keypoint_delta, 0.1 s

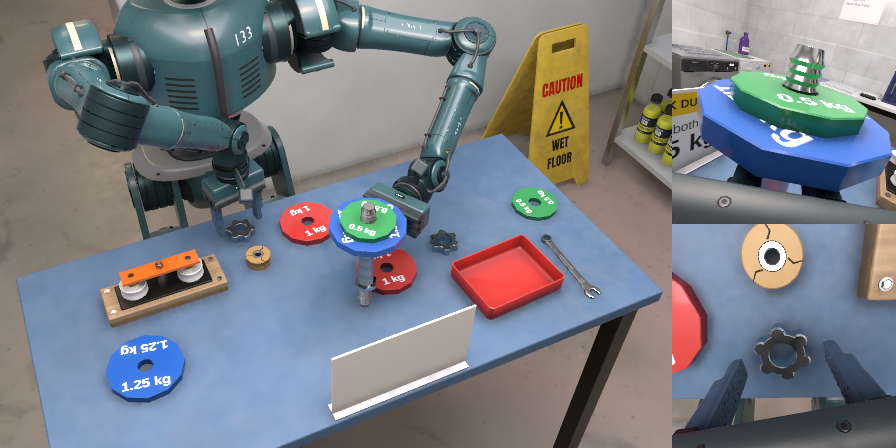R -191 1018 1072, 1 100 -1, -81 1 -59, 74. L 51 889 886, -58 2 -82, -82 -1 58, 27. Base. Camera 1056, 0 69 72, 100 0 0

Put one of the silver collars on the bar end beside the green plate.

R501516503500500499499500501 L500500500515500489484500510
